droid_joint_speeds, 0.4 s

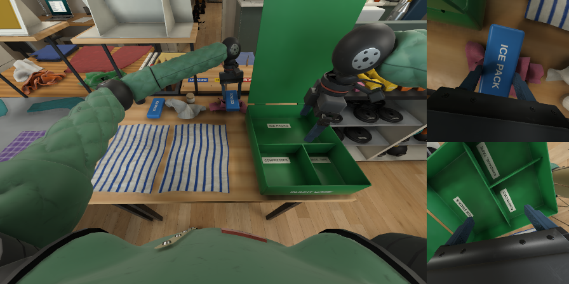R joints 108 74 -95 144 102 -93 -5, 459 -300 183, 0 0 -100, -97 26 0, 110. L joints 77 17 -75 86 93 -100 68, 771 -96 66, -27 -10 -96, 0 99 -10, 67. Torso joints 576. Base. Head 0 52. Camera 137 -4 507, 61 0 -79, 0 -100 0

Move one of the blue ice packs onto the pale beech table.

[0.00, 0.00, 0.00, 0.00, 0.00, 0.00, 0.00, 0.00, -0.03, 0.17, -0.02, 0.39, 0.03, -0.03, 0.13, 0.44, 0.001, 0.000, 0.000, 0.000, 0.00, 0.00]
